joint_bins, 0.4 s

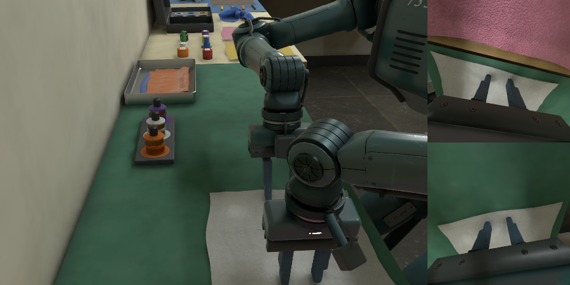R joints 74 3 -87 100 -106 85 6, 337 109 15, 0 17 -98, -100 0 0, 33. L joints 99 81 -113 123 -89 71 -49, 345 313 15, 0 -17 -99, 100 1 0, 34. Torso joints 268. Base. Camera 478 773 449, -3 -89 -45, -100 4 -1

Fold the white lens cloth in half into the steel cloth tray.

128 128 127 130 127 128 129 53 127 129 128 129 128 129 128 55 128 128 128 128
